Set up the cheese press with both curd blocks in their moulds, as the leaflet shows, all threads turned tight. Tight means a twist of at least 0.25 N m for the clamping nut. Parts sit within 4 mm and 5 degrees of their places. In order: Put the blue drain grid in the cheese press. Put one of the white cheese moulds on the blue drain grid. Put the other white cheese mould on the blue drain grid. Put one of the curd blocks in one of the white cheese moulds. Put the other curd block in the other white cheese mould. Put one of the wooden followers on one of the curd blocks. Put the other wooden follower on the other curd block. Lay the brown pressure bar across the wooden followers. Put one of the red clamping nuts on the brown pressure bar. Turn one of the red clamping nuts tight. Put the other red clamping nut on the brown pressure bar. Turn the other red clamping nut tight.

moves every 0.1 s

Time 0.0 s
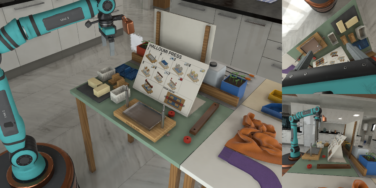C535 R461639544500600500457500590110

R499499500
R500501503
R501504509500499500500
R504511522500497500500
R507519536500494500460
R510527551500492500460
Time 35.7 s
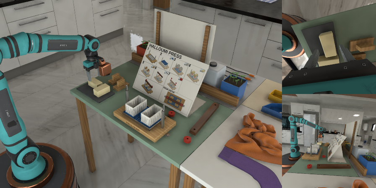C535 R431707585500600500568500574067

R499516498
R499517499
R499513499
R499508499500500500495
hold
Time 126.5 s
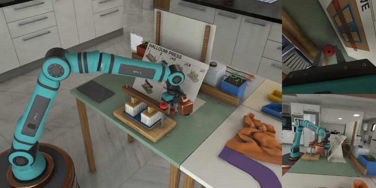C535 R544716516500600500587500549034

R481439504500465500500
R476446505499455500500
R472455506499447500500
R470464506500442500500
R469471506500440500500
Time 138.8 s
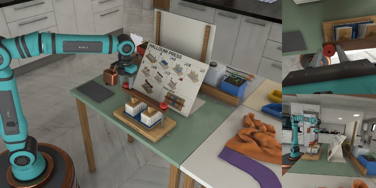C535 R484683528500600500578500437046

R499499501
hold
R499499500500497500500
R499499500500477500500
R499499500500455500500
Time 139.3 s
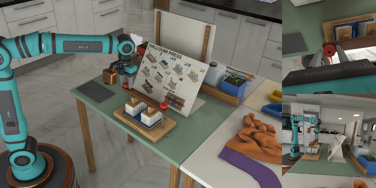C535 R484683528500600500580500440046

R499499500500437500500
R499499500500428500500
R499499500500425499500
R499499500500424499500
R498499500500423499500
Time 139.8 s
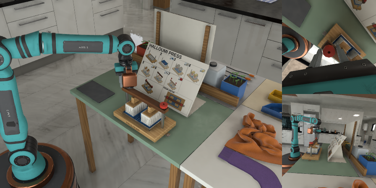C535 R484683528500600500596500530046

R498498500500423499500
R499498500500423500500
R499498500500423500500
R499499500500423500500
R499499499500424499500
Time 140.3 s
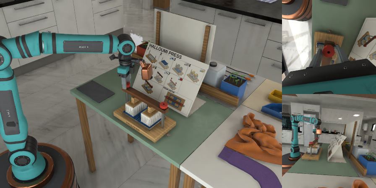C535 R484683528500600500525500597046

R499499499500424499500
R499499499500424500500
R499499500500423500500
R499499500500423500500
R499499500501423500500
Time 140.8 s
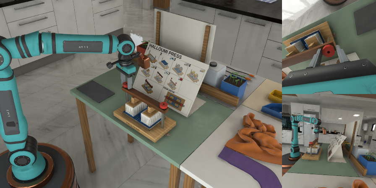C535 R484683528500600500431500573046

R499498500501423500500
R499499500500424500500
R499499500500427500500
R499499500500441500500
R499499500500459500460
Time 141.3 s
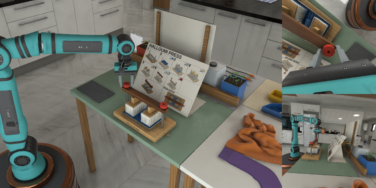C535 R483683528500600500401500488043

R499499500500477500460
R498499500500490500464
hold
hold
hold
R499499500500523500500
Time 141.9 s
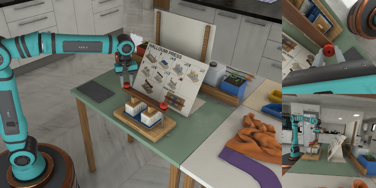C535 R484683528501600500403501474034

R499499500500547501500
R499499500500567501500
R498499500500576500500
R498499500500578500500
R498499500500579500500
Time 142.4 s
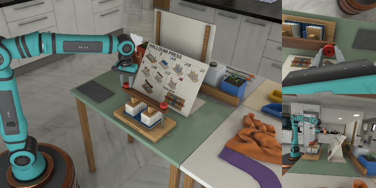C535 R484683528500600500412500548034

R498499500500579500500
R498499500500579500500
R498499500500580500500
R498499500501580500500
R498499501501580500500
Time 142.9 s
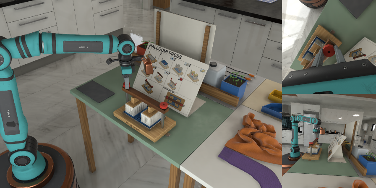C535 R484683528500600500497500600034

R498499501501579500500
R498499501500579500500
R498499501500579500500
R498499501500579500500
R498499501500580500500
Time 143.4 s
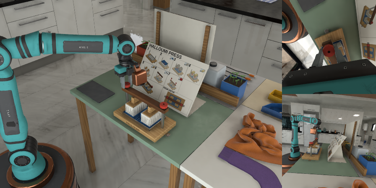C535 R484683528500600500585500553034

R498499501500580500500
R498499501500580500500
R498499501500579500500
R498499501500579500500
R499499501500576500500
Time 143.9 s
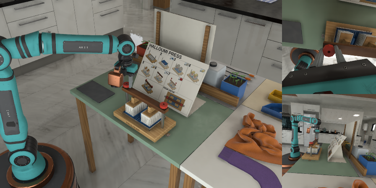C535 R484683528500600500588500453034

R499499501500561500500
R499499501500542500512
R499499501500523500500
hold
hold
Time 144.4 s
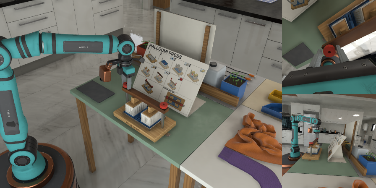C535 R484683528500600500549500413046

R499498500500498500500
R499498500500478500500
R499498500500455500500
R499499500500436499500
R499499500500427499500
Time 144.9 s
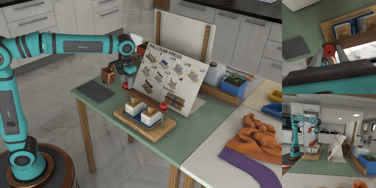C535 R484683528500600500568500427046

R499499500500424499500
R499499500500423500500
R499499500500423500500
R499499500500423500500
R499499500500423499500
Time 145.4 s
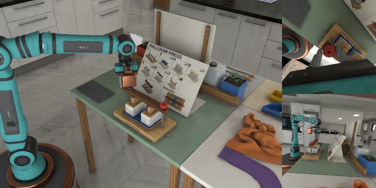C535 R484683528500600500596500527046

R498499500500423499500
R498499500500423499500
R499498500500423500500
R499498500500423500500
R499499500500423500500
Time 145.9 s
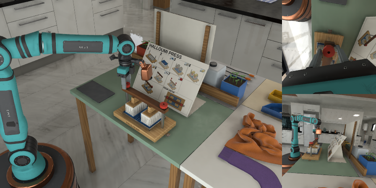C535 R484683528500600500527500596046

R499499500500423500500
R499499499501423500500
R499499499501423500500
R499499499501422500500
R499499500500422500500
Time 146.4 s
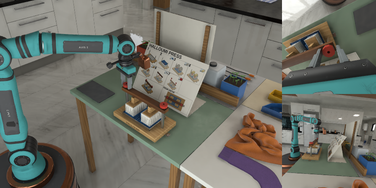C535 R484683528500600500432500574046

R499498500500425500500
R499498500500441500500
R499499500500459500460
R499499500500478500460
R499499500500490500460
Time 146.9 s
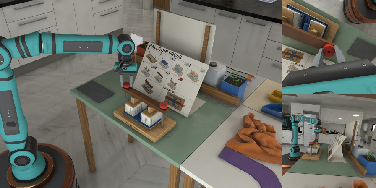C535 R484683528500600500401500510036

R498499500500497500490
R498499500500499500490
R498499500500500500490
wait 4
R498499500500523500500
R498499500501546500500
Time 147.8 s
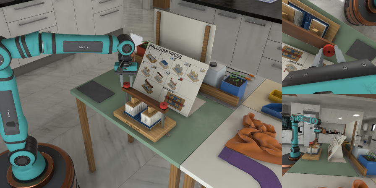C535 R484683528500600500400500507034

R498499500501566500500
R498499500501574500500
R498499500500577500500
R498499500500578500500
R498499500500579500500
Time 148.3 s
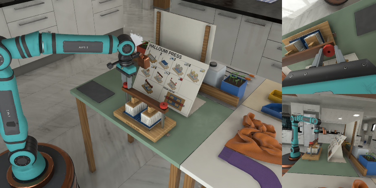C535 R484683528500600500445500583034

R498499500500579500500
R498499500500579500500
R498499501500578500500
R497499501500578500500
R497499501500578500500
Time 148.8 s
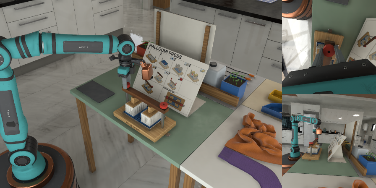C535 R484683528500600500542500591034

R498499501500578500500
R498499501501579500500
R498499501501579500500
R498499501501579500500
R498499502501578500500
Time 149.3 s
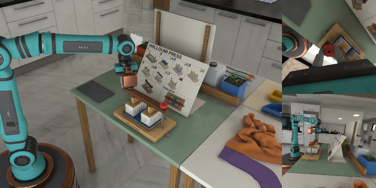C535 R484683528500600500599500511034

R498499502501578500500
R498499502501578500500
R499499502501576500500
R499499502501561500500
R499499501501543500512
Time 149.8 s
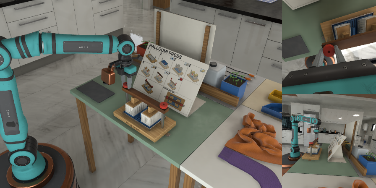C535 R484683528500600500565500424034

hold
R499499501500511500500
hold
R499499500500498500500
R499499500500478499500
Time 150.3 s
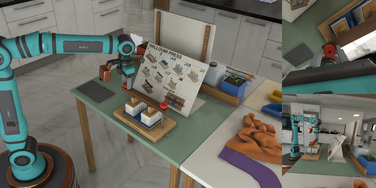C535 R484683528500600500548500412046

R499499500500455499500
R499499500500436499500
R499499500500426500500
R499499500500423500500
R499499500500422500500
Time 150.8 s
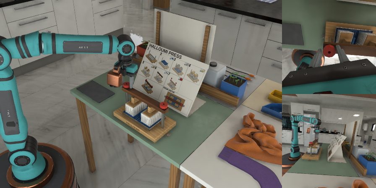C535 R484683528500600500595500468046

R499498500500422500500
R499498500500422499500
R499498500500422499500
R499499500500422499500
R499499499500422499500
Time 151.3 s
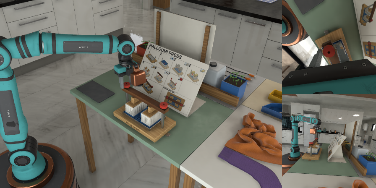C535 R484683528500600500576500565046

R499499499500422500500
R499499499500422500500
R499499500500422500500
R499499500500422500500
R499499500500422500500
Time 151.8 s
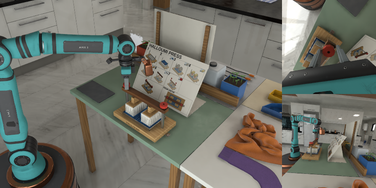C535 R484683528500600500484500599046

R499499500501422500500
R499499500501422500500
R499498500501422500500
R499498500500425500500
R499498500500440500500
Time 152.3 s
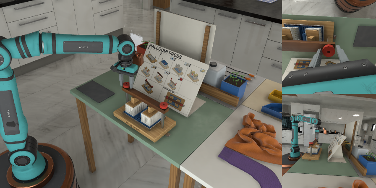C535 R484683528500600500411500546046

R499499500500458500460
R499499500500477500460
R499499500500490500460
hold
hold
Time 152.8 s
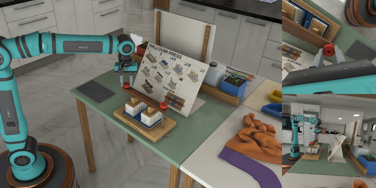C535 R484683528500600500400500501035

hold
R498499500500522500500
R499499500500545500500
R499499499500565500500
R498499499500574500500
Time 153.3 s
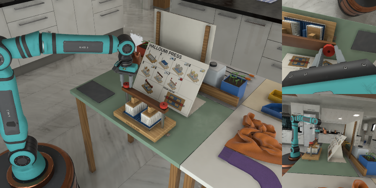C535 R484683528500600500409500542034

R498499499500577500500
R498499500500578500500
R498499500500578500500
R497499500500578500500
R497499500500578500500
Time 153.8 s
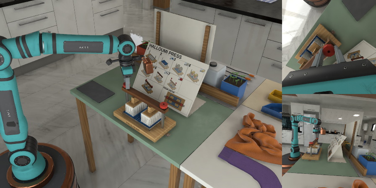C535 R484683528500600500478500598034

R497499500500578500500
R497499501500578500500
R497499501500578500500
R497499501500578500500
R497499501500578500500
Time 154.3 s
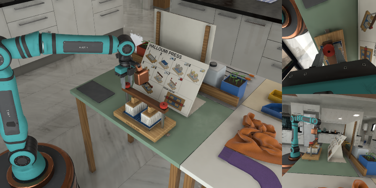C535 R484683528500600500579500562034

R498499502500578500500
R498499502500578500500
R498499502501578500500
R498499502501578500500
R499499502501578500500
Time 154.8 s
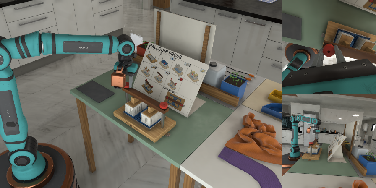C535 R484683528500600500594500465034

R499499502501572500500
R499499502501556500500
R499499502501538500512
hold
hold
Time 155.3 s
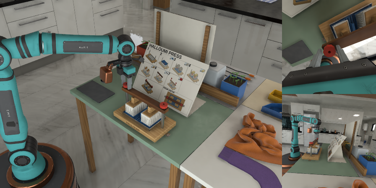C535 R484684528500600500556500417046

R499499500
R499499500500495500500
R499499500500474500500
R499499500500452499500
R499499500500435499500
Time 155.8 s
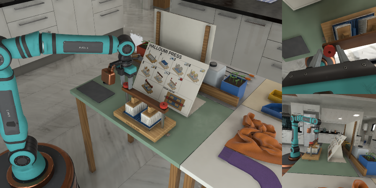C535 R484684528500600501576500435046

R499499500500428499500
R499499500499426500500
R499499500499425500500
R499498500500424500500
R499498500500424499500
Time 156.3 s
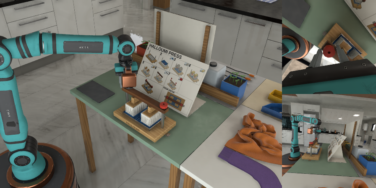C535 R484684528499600500596501527046

R499498499500424499500
R499499499500424499500
R499499500500424500500
R499499500500424500500
R499499500500424500500
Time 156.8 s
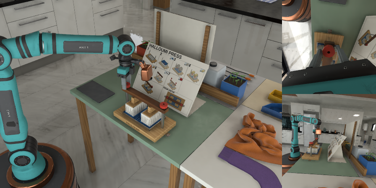C535 R484684528500600500538500592046

R499499500500424500500
R499499500501425500500
R499499500501425500500
R499499500501425500500
R499498499500424500500
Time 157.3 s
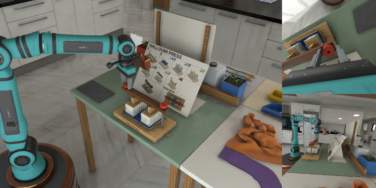C535 R484684528500600500435500576046

R499498500500424500500
R499498500500424500500
R499499500500424500500
R499499500500424500500
R499499500500428500500
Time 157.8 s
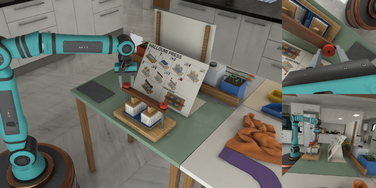C535 R484684528500600500401500486046

R499499500500443500500
R499499500500462500460
R499499499500480500460
R499499499500491500460
hold
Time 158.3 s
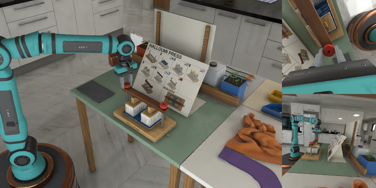C535 R484684528500600500416500445036

hold
hold
R499499500500504500500
R499499500500523500500
R499499500500546500500
R499499500500564501500
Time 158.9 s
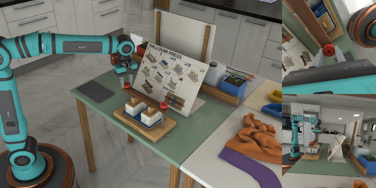C535 R484684528500600500408500460036

R499499499500573500500
R499499499501575500500
R499499499501576500500
R498499499501576500500
R498499499500576500500
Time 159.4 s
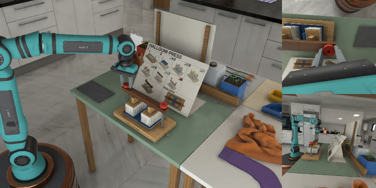C535 R484684528500600500416500554036

R498499500500575500500
R498499500500575500500
R497499500500576500500
R497499500500576500500
R497499500500576500500
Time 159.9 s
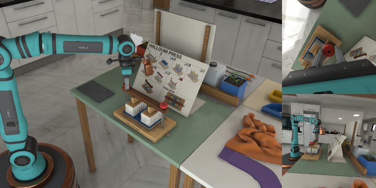C535 R484684528500600500499500600036

R498499500500576500500
R498499501500576500500
R498499500500576500500
R499499500500576500500
R499499500500576500500
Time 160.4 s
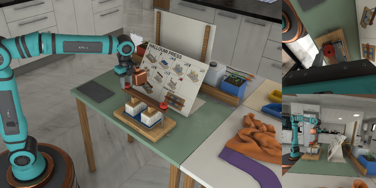C535 R484684528500600500584500554035

R499499500500574500500
R498499500501569500500
R498499500501561500500
R498499500501551500500
R498499500500541500500
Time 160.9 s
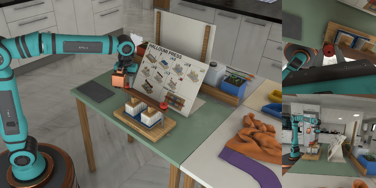C535 R484684528500600500596500470035

R498499500500531500500
R498499500500522501500
hold
hold
hold
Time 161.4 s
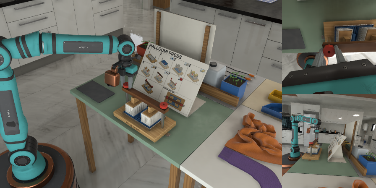C535 R484684528500600500584500446035

R498499500501503500500
hold
hold
R498499500500502500522
hold
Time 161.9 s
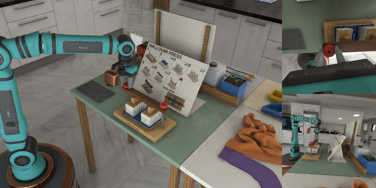C535 R484684528500600500584500445035

hold
hold
R500497500
R500490500
R499481500
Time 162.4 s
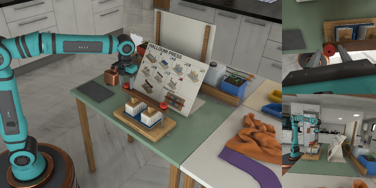C535 R484683528500600500583500444057

R499469500
R498458500
R499448500
R499445500
R499451500
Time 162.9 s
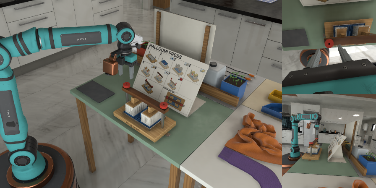C535 R484666528500600500583500444057

R499463500
R499477500
hold
hold
hold
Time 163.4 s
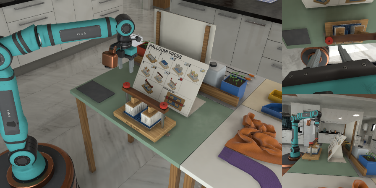C535 R484659528500600500583500444057

hold
hold
hold
hold
hold
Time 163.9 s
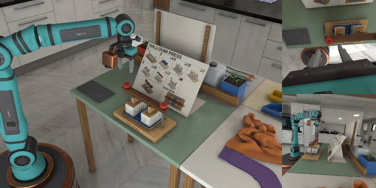C535 R484659528500600500583500444057

hold
